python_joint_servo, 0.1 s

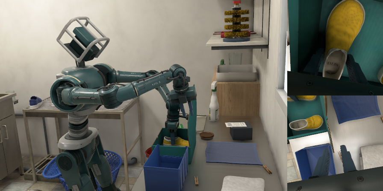R joints 94 29 -75 57 93 -91 -63, 627 -190 1166, 16 25 -95, 99 1 17, 25. L joints 86 18 -110 77 92 -69 58, 509 81 916, -1 1 -100, -1 -100 -1, 50. Torso joints 483. Base. Camera 805 -1575 1598, -26 94 -24, 97 25 -6
right.servo_j([1.644, 0.505, -1.317, 1.002, 1.616, -1.581, -1.091])
right.gripper.move(0.025)
left.servo_j([1.509, 0.319, -1.920, 1.340, 1.601, -1.212, 1.014])
left.gripper.move(0.050)
torso.move(0.483)
base.move(0.000, 0.000, 0.000)

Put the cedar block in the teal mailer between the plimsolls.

right.servo_j([1.644, 0.506, -1.316, 1.004, 1.616, -1.581, -1.090])
left.servo_j([1.524, 0.325, -1.911, 1.354, 1.607, -1.227, 1.018])
